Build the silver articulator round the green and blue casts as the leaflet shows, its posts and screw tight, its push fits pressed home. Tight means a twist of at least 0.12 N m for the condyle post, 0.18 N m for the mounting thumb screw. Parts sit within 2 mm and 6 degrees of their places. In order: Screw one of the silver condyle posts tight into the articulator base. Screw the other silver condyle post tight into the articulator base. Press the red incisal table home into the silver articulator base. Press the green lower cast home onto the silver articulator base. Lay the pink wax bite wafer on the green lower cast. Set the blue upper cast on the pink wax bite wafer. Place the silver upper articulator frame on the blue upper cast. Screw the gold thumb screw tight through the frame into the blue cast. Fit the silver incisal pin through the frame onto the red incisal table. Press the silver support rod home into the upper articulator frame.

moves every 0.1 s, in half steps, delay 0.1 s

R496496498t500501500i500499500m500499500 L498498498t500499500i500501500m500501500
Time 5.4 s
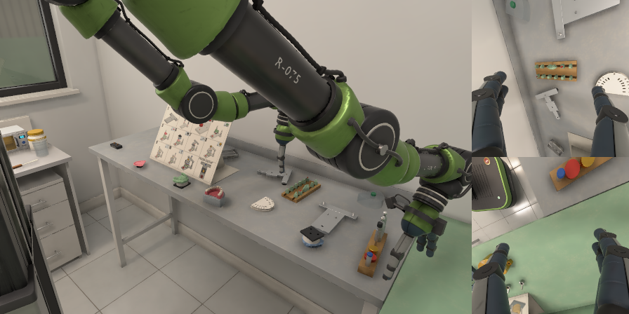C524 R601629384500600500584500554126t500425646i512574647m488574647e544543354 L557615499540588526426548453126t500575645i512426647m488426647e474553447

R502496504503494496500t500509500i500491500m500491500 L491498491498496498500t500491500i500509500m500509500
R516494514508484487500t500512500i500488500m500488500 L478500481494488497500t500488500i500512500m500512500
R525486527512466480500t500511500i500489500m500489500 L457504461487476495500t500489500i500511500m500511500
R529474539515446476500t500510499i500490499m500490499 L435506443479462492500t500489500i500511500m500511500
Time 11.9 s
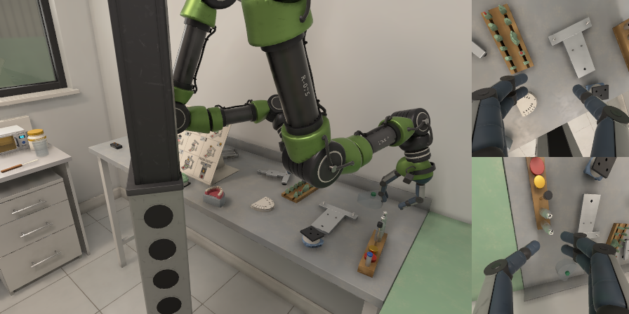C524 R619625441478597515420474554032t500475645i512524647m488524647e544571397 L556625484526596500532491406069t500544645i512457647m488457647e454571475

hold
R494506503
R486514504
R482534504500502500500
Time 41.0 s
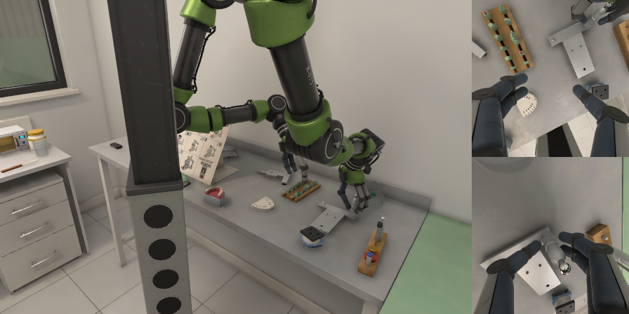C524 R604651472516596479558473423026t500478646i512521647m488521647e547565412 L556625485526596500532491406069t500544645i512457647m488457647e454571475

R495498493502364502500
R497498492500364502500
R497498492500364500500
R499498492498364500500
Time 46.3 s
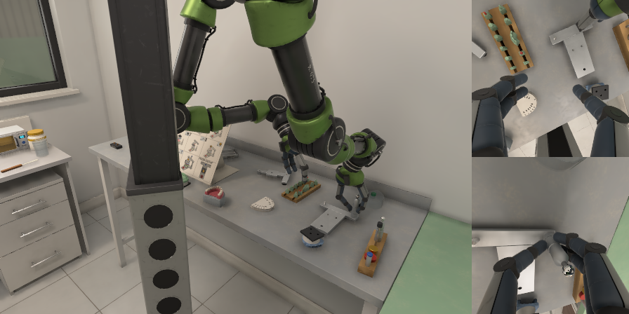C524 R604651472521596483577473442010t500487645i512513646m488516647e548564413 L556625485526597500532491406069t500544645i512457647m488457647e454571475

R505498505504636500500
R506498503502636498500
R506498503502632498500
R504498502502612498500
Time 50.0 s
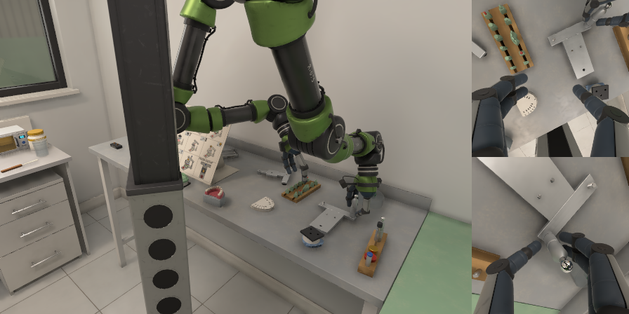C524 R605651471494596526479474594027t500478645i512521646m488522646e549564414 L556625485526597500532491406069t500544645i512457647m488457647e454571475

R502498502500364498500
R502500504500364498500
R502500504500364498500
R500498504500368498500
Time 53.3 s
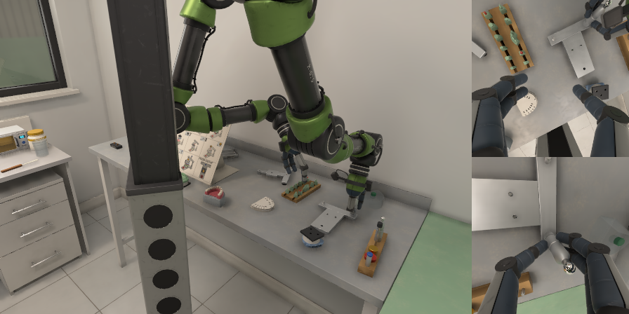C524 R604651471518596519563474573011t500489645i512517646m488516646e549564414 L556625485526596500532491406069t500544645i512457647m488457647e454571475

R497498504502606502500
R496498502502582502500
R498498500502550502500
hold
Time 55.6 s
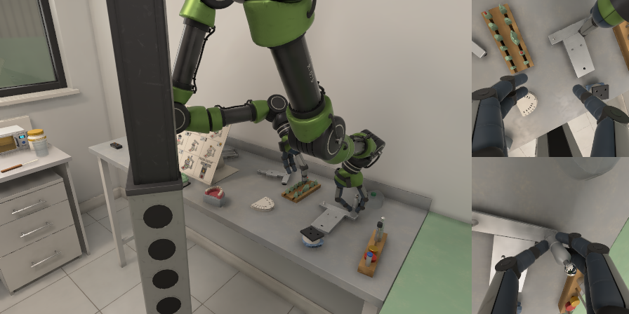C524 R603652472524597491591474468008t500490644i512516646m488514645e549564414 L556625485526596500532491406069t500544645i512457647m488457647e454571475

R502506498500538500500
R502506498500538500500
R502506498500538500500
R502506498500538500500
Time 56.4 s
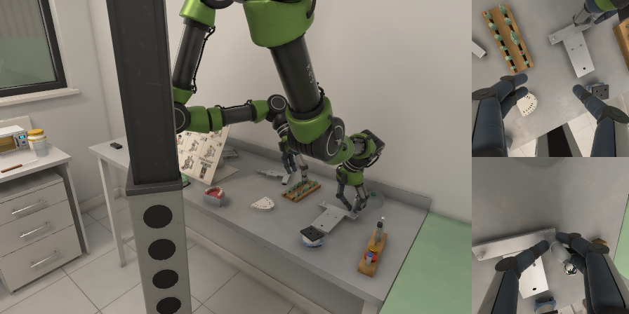C524 R604652473518597482568474432008t500490644i512516646m488514645e549564413 L556625485526596500532491406069t500544645i512457647m488457647e454571475

R502508496500522500500
R501508494500516500500
R501508494500514500500
R500500498500500500500
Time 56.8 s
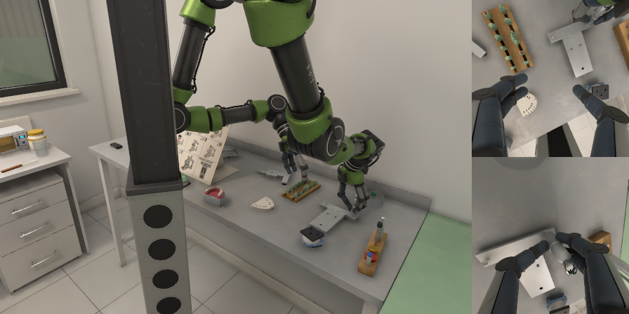C524 R604652473515597479558474422008t500490644i512516646m488514645e549564413 L556625485526596500532491406069t500544645i512457647m488457647e454571475

hold
hold
R500500498
hold
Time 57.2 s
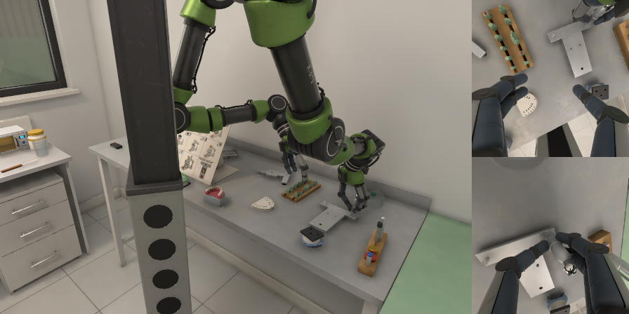C524 R604652473515597479558474422008t500490644i512516646m488514645e548564413 L556625485526597500532491406069t500544645i512457647m488457647e454571475

Rt500523488i500477490m500482492
R500500498500498500500t500511495i500489496m500491497
R500500498500494500500t500499500i500500501m500501500
R500500498500492500500t500498500i500502500m500502500
Rt500497500i500503500m500503500
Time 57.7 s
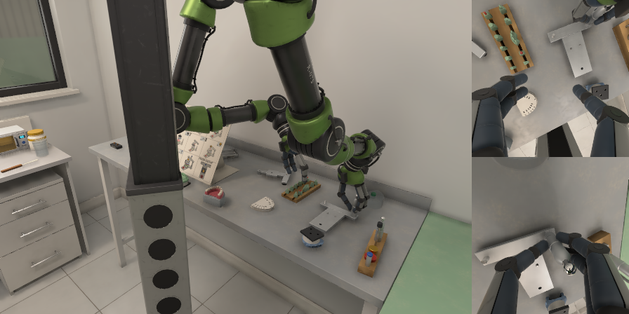C524 R604651473516597480559475424011t500489644i512517647m488515646e548564413 L556625484526596500532491406069t500544645i512457647m488457647e454571475

Rt500497500i500503500m500503500
R498500498t500489500i500508500m500508500
Rt500487501i500507500m500510501
Rt500490501i500503500m500508501
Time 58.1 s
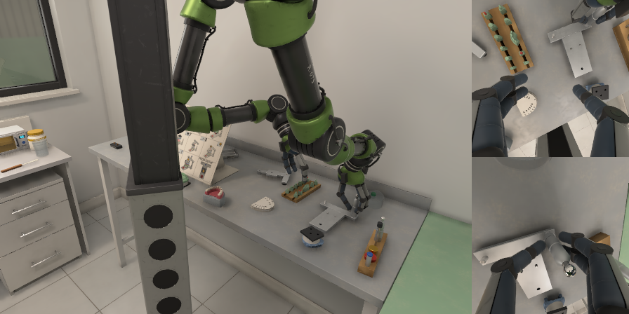C524 R604652473516597480561474425023t500482645i512522647m488521646e549564413 L557625485526597500532491406069t500544645i512457647m488457647e454571475

Rt500496501m500501501
Rt500497500i500501500m500501500 Lt500498500i500502500m500502500
R498494498500496500500t500494500i500506500m500504500 Lt500490500i500510500m500510500
R498484498502488500500t500494500 Lt500488500i500512500m500512500
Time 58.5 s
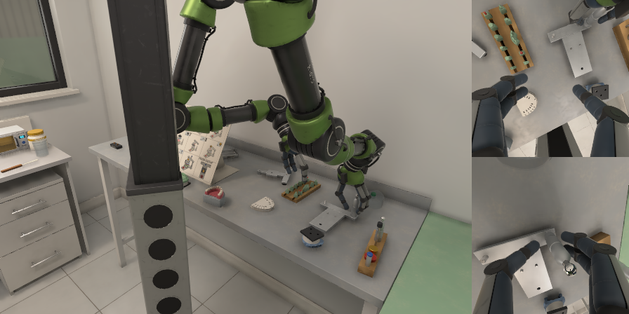C524 R604652473516597480561474425034t500474645i512525647m488526647e548564413 L556625485526596500532491406068t500543645i512458647m488458647e454571475

R498468496502474502500 Lt500488500i500512500m500512500
R497452494502458502500 Lt500488500i500512500m500512500
R497438494502446502500t500499500 Lt500494499i500505499m500505499
R497428494502436502500 Lt500499500i500501500m500501500
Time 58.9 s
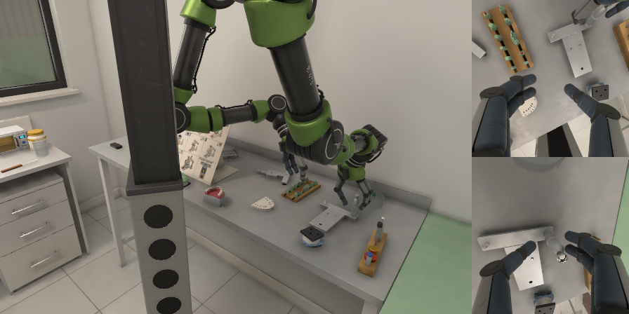C524 R604646473519597484573476437044t500469645i512530647m488530647e547565412 L556625485526597500532491406039t500528645i512472647m488472647e454571475

R502424500502432496500 L500492500t500497499i500503499m500503499
R511422509505432489500 L504482503500498502500t500485496i500512497m500512497
R526426511510436481500 L515458510502496504500t500497500i500503500m500503500
R539432507513438472500 L526432517503494508500t500492498i500506499m500506499
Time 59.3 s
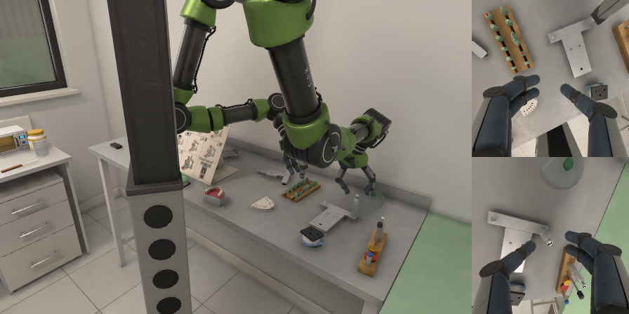C524 R605633474527596496592473470045t500469645i512530647m488530647e546567410 L557623485526597500532491406025t500520643i512479645m488479645e454571475

R545444489512438466500 L537404524503492512500t500506503i500496502m500496502
R546454464506434463500 L544384529504488514500t500505502
R539462439495428462500 L551382522506488513500
R530468418486424463500 L556392511506488513500
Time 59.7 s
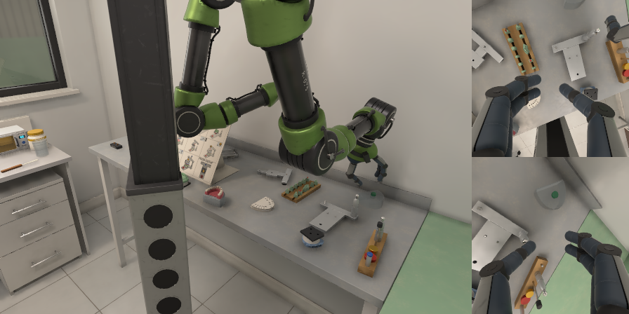C524 R614623472543589516590456504045t500469645i512530647m488530647e543569406 L564607490519598503538495408029t500524645i512477647m488477647e464574478

R519474405476420467500 L561416491506488513500t500501500
R512476396466420472500 L565438474506488513500
R503478389459422477500 L569466453506490513500
R496478382453424481500 L571488437505490511500
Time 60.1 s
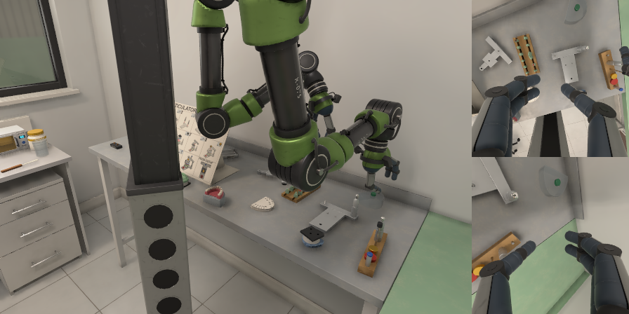C524 R618618455549583527566445551045t500469645i512530647m488530647e536573397 L575593488511599507545502411032t500525646i512476647m488476647e483577485

R489478374450426486500 L570510425505490509500
R484476369446426488500 L567526419505490509500
R475476362445428495500 L562540414505490509500
R467474357444432501500 L558550410505490509500
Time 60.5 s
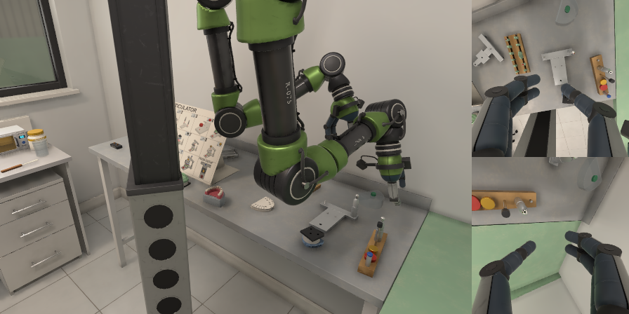C524 R616614433545586523529461587045t500469645i512530647m488530647e528576388 L587595476503599511550509414032t500525646i512476647m488476647e498577486

R456474354447438508500 L553558409505490509500
R444476356452444516500 L550562409505490509500
R431480359458452523500 L548564412505490509500
R421484364465458528500 L548564414505490509500
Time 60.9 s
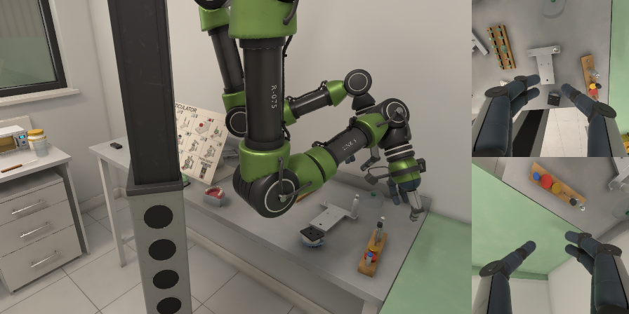C524 R608610408532594511494490599045t500469645i512530647m488530647e517577380 L597605460495599515554515417032t500525646i512476647m488476647e508575482

R408488374474466533500 L550566413505490507500
R399490383480472539500 L552568411505490507500
R406492407488478538500 L546566416505490507500
R427494432496482531500 L540562427505492507500
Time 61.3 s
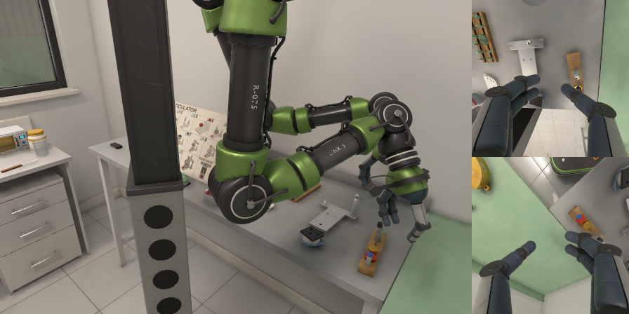C524 R592608385511599501474502597045t500469645i512530647m488530647e504577375 L606617444488597519558522422032t500525646i512476647m488476647e520571476

R455498461498488518500 L528548448504494503500
R478498481 L518534470502496502500
L507518487
L500508496
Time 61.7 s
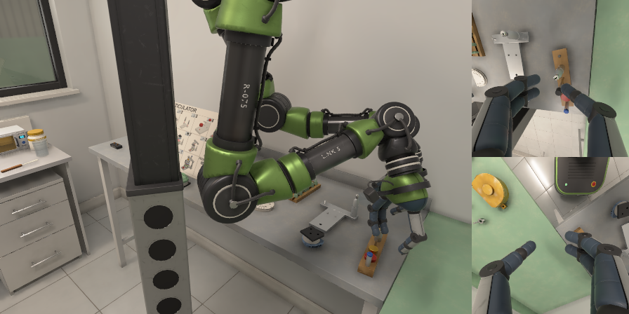C524 R585607378500600500468500595045t500469645i512530647m488530647e498576375 L611625435483596521560527425032t500525646i512476647m488476647e529566469

hold
hold
hold
hold
hold
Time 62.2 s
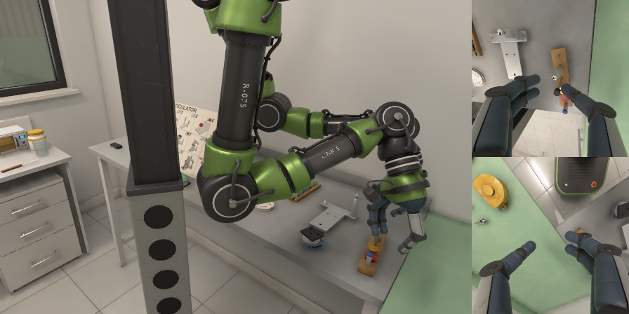C524 R584607378500600500468500595045t500469645i512530647m488530647e498576375 L611626435484597520560526425032t500525646i512476647m488476647e529566469

hold
R497500504 L498498504
hold
hold
hold
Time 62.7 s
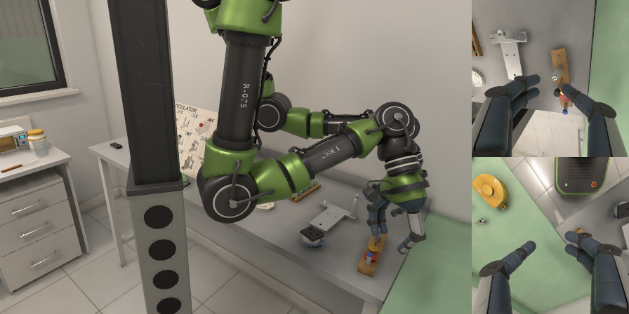C524 R584607378500600500468500595045t500469645i512530647m488530647e498576374 L611625435484597520560526425032t500525646i512476647m488476647e529566469

L498510500
R498498500 L498522500
L498542500
L498558500
L498572500
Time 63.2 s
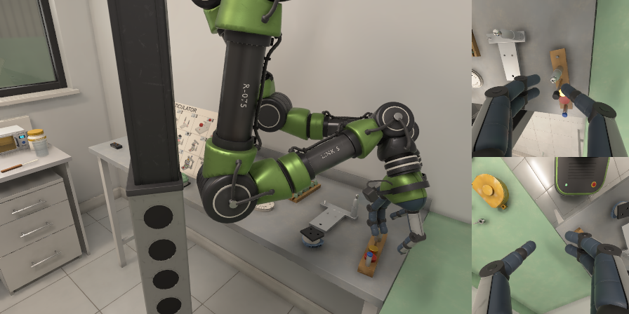C524 R584607378500600500468500595045t500469645i512530647m488530647e498576374 L611629435484597520560526425032t500525646i512476647m488476647e530566469

L498576500
L498572500
L496560500500498498500
L498540502
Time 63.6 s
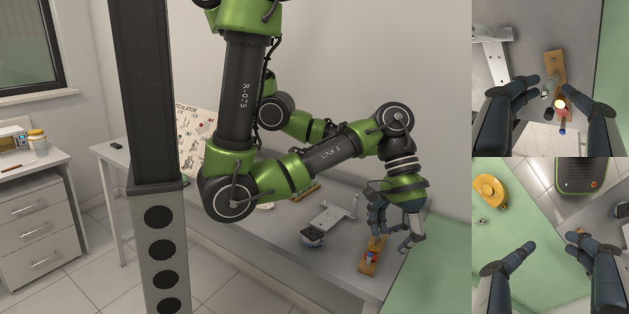C524 R584607378500600500468500595045t500469645i512530647m488530647e498576374 L612642435483596521560527425032t500525646i512476647m488476647e532565468

L498524502
hold
hold
hold
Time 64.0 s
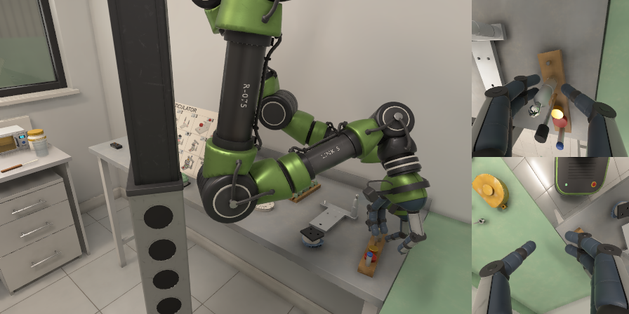C524 R584607378500600500468500595045t500469645i512530647m488530647e498576374 L612648435484597520561526425032t500525646i512476647m488476647e533564468

Lt500495500i500505500m500505500
hold
Lt500495500i500506500m500506500
Lt500495500i500506500m500506500
Lt500495500i500505500m500505500
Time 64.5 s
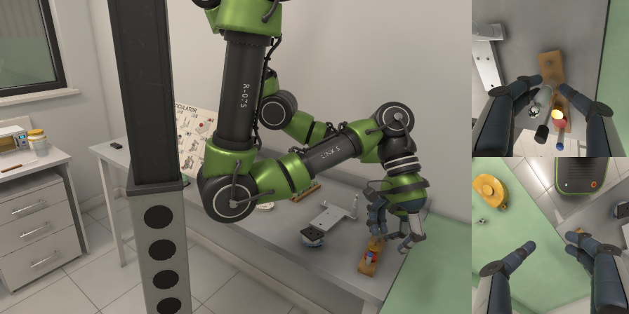C524 R584607378500600500468500595045t500469645i512530647m488530647e498576374 L612648435484597520561526425023t500521646i512480647m488480647e533564468

Lt500495500i500506500m500506500
Lt500495500i500506500m500506500
Lt500499500i500506500m500501500
Lt500496498i500503498m500503498
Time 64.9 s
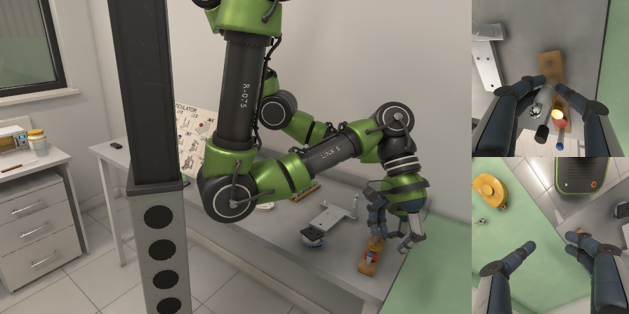C524 R584607378500600500468500595045t500469645i512530647m488530647e498576374 L612648435484597520561526425013t500516646i512486647m488486647e533564468

Lt500491496i500506497m500506497
Lt500488495i500507496m500509496
Lt500491497i500506498m500506498
Lt500491497m500507498
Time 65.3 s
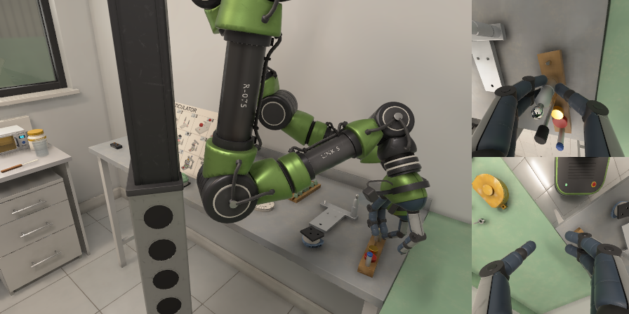C524 R584607378500600500468500595045t500469645i512530647m488530647e498576374 L612648435484597520561526425011t500515645i512487646m488487646e533564468

Li500507498
Li500507497
Lt500491496
hold
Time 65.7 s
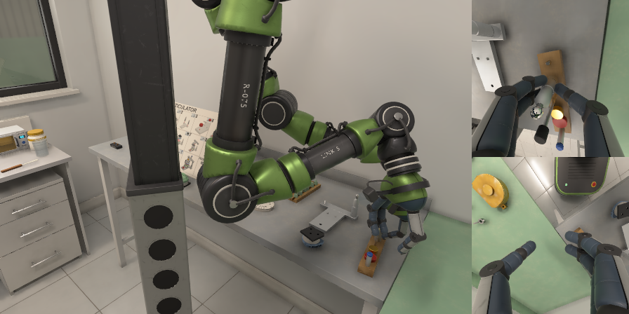C524 R584607378500600500468500595045t500469645i512530647m488530647e498576374 L612648435484597520561526425011t500515645i512487647m488487647e533564468

Lt500490496
Li500508497m500508497
L498496500
L498494500t500490496
L498488500i500509497
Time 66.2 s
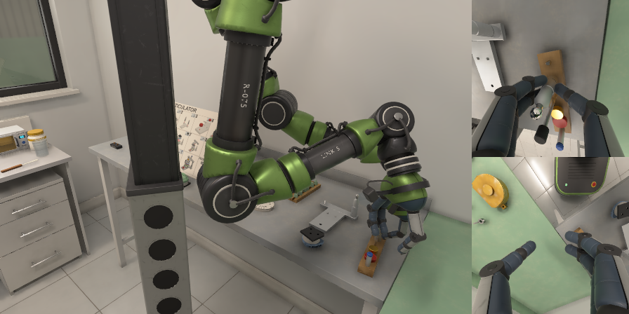C524 R584607378500600500468500595045t500469645i512530647m488530647e498576374 L612648435484597520561526425010t500514645i512487646m488487647e533564468

L496480500t500489496m500509497
L496468502
L496456502
L498442502t500488495i500509496m500509496
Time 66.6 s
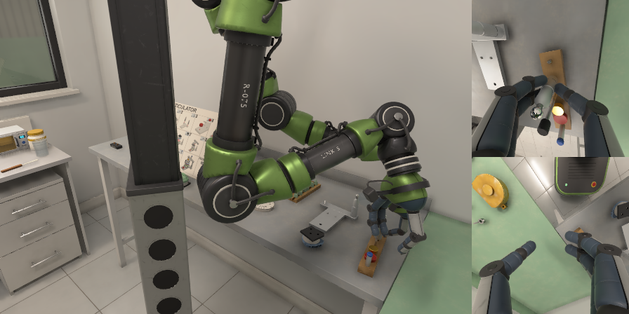C524 R584607378500600500468500595045t500469645i512530647m488530647e498576374 L611645435484597520561526425010t500514645i512487646m488487646e532565468

L498432500
L498424500
L498422502
L493426513500496500500
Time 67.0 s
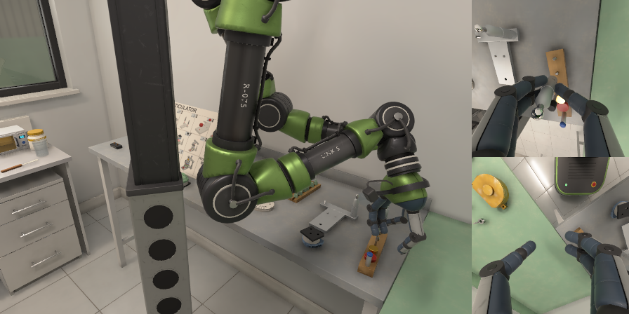C524 R584607378500600500468500595045t500469645i512530647m488530647e498576374 L612634435484597520561526425010t500514645i512487646m488487646e529566469

L485434528500492500500
L472450556498484500500
L459468581498474498500
L448490607498466498500
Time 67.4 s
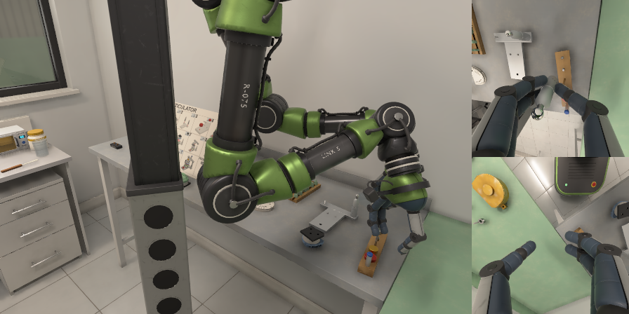C524 R584607378500600500468500595045t500469645i512530647m488530647e498576374 L610623439484597519564525428010t500514645i512487646m488487646e526568472

L440508620500460498500
L437528626500458498500
L439544626500456498500
L440556624500456500500
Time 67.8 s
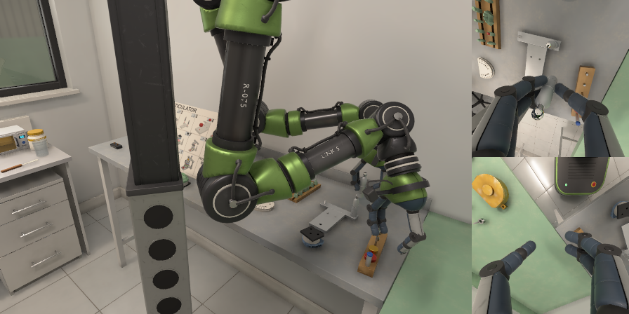C524 R584607378500600500468500595045t500469645i512530647m488530647e498576374 L600623459482597513579523444010t500514645i512487646m488487646e512574480

L442562620500458500500
L446564607500462500500
L453564592500466500500
L464560569500474500500
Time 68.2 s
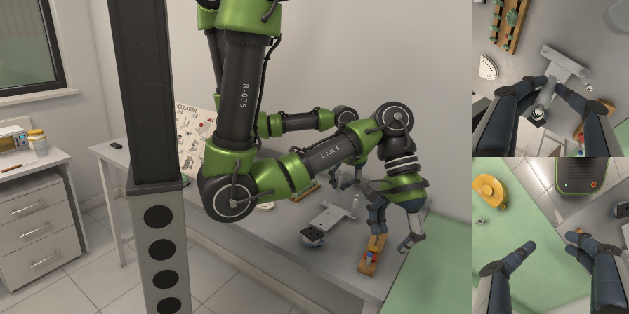C524 R584607378500600500468500595045t500469645i512530647m488530647e498576375 L590634480479597507591522466010t500514645i512487646m488487646e499577485

L475552547500484500500
L487536524502492500500
L495522509
hold
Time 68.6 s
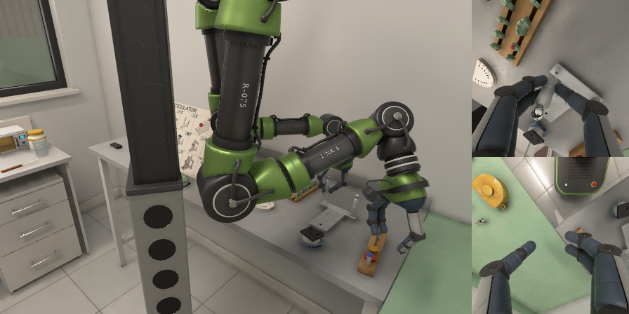C524 R584607378500600500468500595045t500469645i512530647m488530647e498576374 L585643490478597504595522477010t500514645i512487646m488487646e495577486

L498504500
L498500500
hold
hold
L502502502500498498500
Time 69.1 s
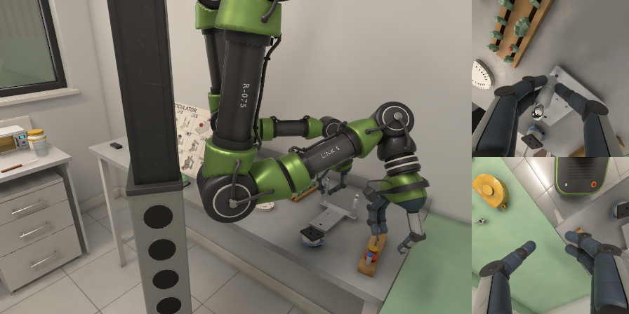C524 R584607378500600500468500595045t500469645i512530647m488530647e498576374 L585645490478597505595523478010t500514645i512487646m488487646e495577486

L505506505498498496500
L505510507
L505510505
L502506502500498498500
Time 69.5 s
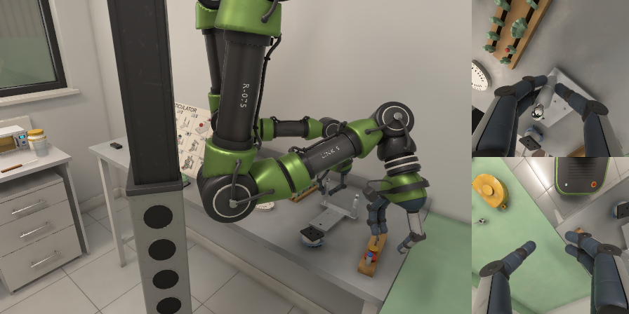C524 R584607378500600500468500595045t500469645i512530647m488530647e498576374 L586646491479598504595521479010t500514645i512487646m488487646e495577486

hold
hold
hold
hold
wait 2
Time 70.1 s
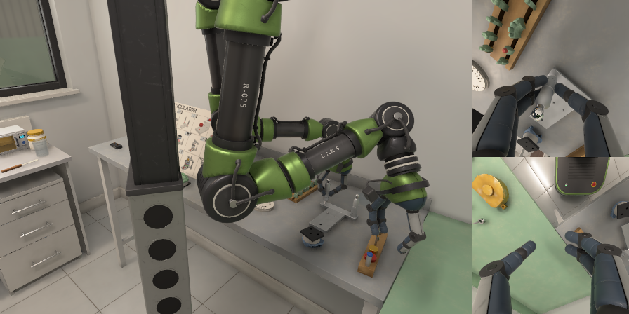C524 R584607378500600500468500595045t500469645i512530647m488530647e498576375 L587647491480598504596520479010t500514645i512487646m488487646e495577486

hold
L498500498
L498502498
L500504498
L500506500
L500506500
L498508500
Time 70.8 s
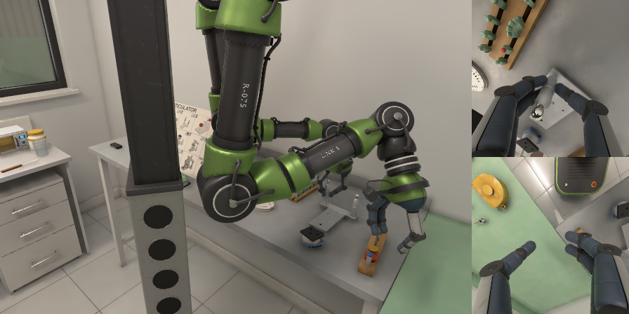C524 R584607378500600500468500595045t500469645i512530647m488530647e498576374 L587648491480598504596520479010t500514645i512487646m488487646e496577486

L498506500
L498506500
L498504500
L498504500
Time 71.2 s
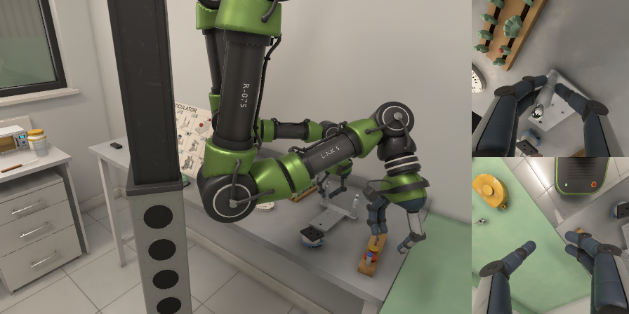C524 R584607378500600500468500595045t500469645i512530647m488530647e498576374 L587649491480598504596520479010t500514645i512487646m488487646e496577486

hold
L498502498
hold
hold
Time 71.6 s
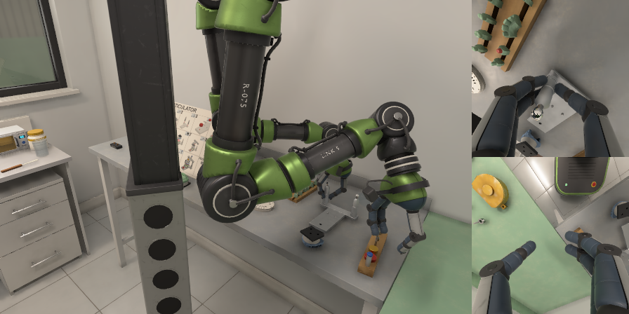C524 R584607378500600500468500595045t500469645i512530647m488530647e498576374 L587650491480598504596520479010t500514645i512487646m488487646e496577486

L498498498500520500500
L498498496500544500500t500490496m500508497
L498498496500574500500
L495498495500598500500t500491496i500508497
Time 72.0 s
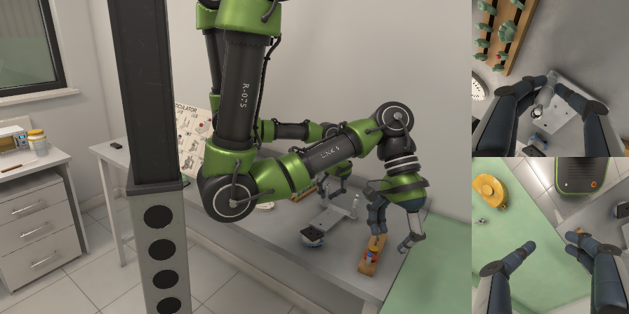C524 R584607378500600500468500595045t500469645i512530647m488530647e498576375 L587650491481598507591521464010t500514645i512487646m488487646e496577486

L495498495500612500500t500491497m500507498
L495500495498616500500i500507498
L495500495498618500500
L494500497498618500500
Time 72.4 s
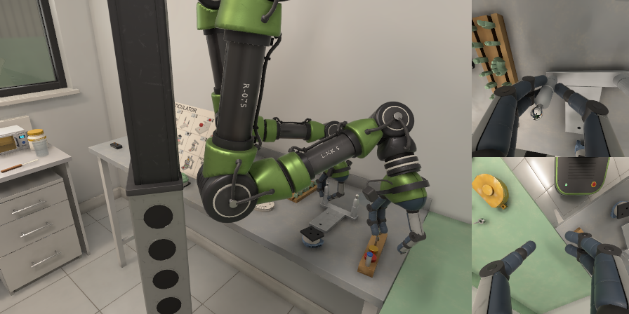C524 R584607378500600500468500595045t500469645i512530647m488530647e498576374 L586650490489598518550521416010t500514645i512487646m488487646e498577487

L494500497498618500500
L494500499498618500500
L494500499498618500500t500492497i500508497
L494500501498618500500
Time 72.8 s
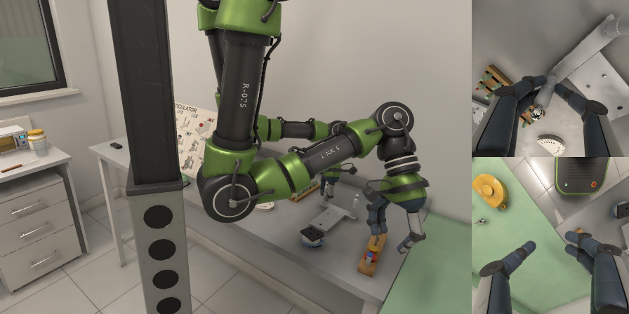C524 R584607378500600500468500595045t500469645i512530647m488530647e498576374 L586650490503598520482520404010t500514645i512487647m488487647e502576487

L494500501500618500500
L494500503500618500500
L496500502500618500500
L496500502500618502500
